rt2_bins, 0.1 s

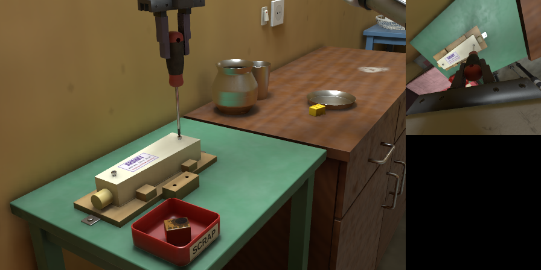R 745 151 1016, 0 0 -100, -32 -95 0, 31. Base. Camera 243 770 1179, 54 -75 -39, -82 -57 -3

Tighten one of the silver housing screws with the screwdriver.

0 127 128 125 128 128 123 205 128 128 128
